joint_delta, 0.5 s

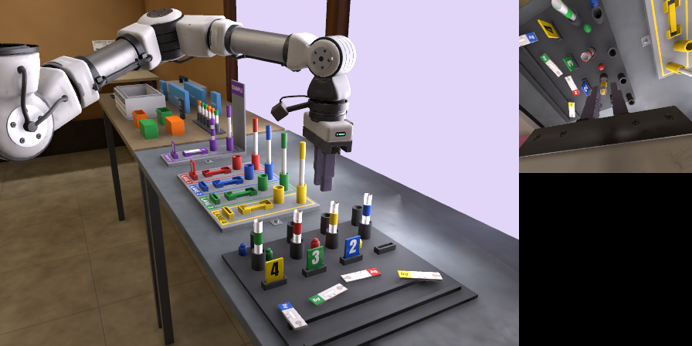R joints -23 107 93 100 73 85 -51, 690 -234 944, -1 1 -100, 42 91 1, 20. Torso joints 608. Base. Camera 147 -703 1239, 60 72 -36, 77 -64 -1

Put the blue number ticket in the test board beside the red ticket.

R621462564421530457355500 B500500500
